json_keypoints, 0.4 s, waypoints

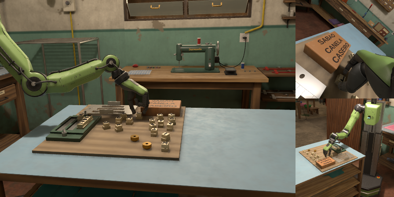R 624 -324 43, -2 -4 -100, 91 -41 0, 15, tips 15 26 125, 15 68 126, 6 44 74, -10 41 66. Base. Camera 296 -1374 407, 32 91 -27, 94 -34 -3
{"arm": {"points": [626.1, -319.6, 163.2, 608.0, -316.8, 43.3, 639.4, -331.1, 43.2], "thumb": [15.2, 26.3, 124.7], "index": [15.5, 67.8, 125.5], "middle": [6.4, 43.9, 74.4], "ring": [-9.7, 40.6, 65.7]}, "base": [0.0, 0.0, 0.000]}

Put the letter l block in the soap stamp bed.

{"arm": {"points": [626.5, -319.1, 156.8, 610.9, -317.4, 36.9, 637.6, -329.6, 36.9], "thumb": [15.2, 32.3, 124.7], "index": [15.5, 63.8, 125.5], "middle": [6.3, 43.9, 74.0], "ring": [-9.7, 40.6, 65.3]}}
